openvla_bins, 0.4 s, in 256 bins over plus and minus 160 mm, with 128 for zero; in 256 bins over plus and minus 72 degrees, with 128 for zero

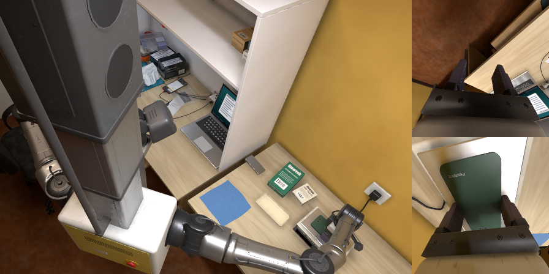R 534 410 1257, -10 61 78, -78 44 -45, 75. L -386 56 1304, -10 51 85, 30 -80 52, 53. Base. Camera 1316, 10 -62 -78

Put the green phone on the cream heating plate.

128 128 129 128 128 128 231 128 128 128 128 128 128 144 128 128 128
